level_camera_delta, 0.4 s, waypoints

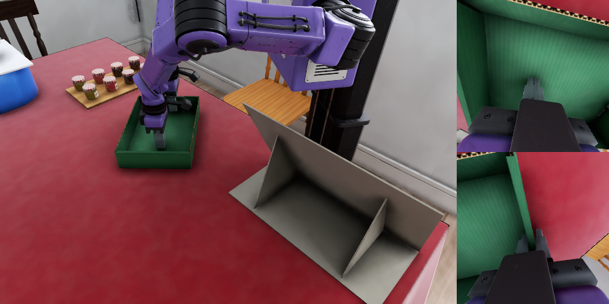R -191 627 969, 0 99 11, 1 -11 99, 15. L -205 634 770, -1 100 1, 1 -1 100, 0. Base. Camera 649, 0 66 75, 100 0 0

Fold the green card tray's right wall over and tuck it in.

R499506507523499500527 L501505497499500500505 B500500499
